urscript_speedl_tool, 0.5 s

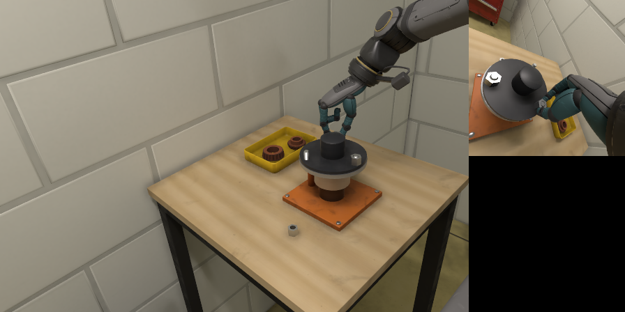R 163 376 679, 1 100 -1, -100 1 9, 4, tips 11 27 104, 14 51 105, 6 37 55. Base. Camera 504, -6 51 86, 99 12 0

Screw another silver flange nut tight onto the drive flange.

speedl(in_tool([0.003, -0.004, 0.001, 0.00, 0.01, 1.38]), a=5)
rq_move(255)
set_thumb([0.000, 0.000, 0.000])
set_index([0.000, 0.000, 0.000])
set_middle([0.000, 0.002, -0.003])
set_base([0.000, 0.000, 0.000])
